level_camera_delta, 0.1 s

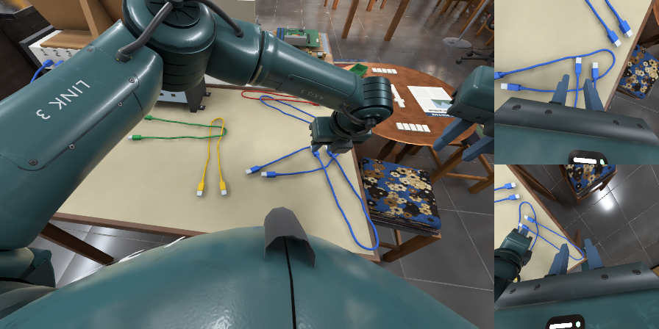R 337 254 232, 11 98 16, 84 0 -54, 31. L 193 399 369, -1 92 38, 100 0 3, 28. Base. Head 8 52. Camera 464, 0 79 62, 100 0 0

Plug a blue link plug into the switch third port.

R508475517499466501500 L505502500502485500500 B500500500
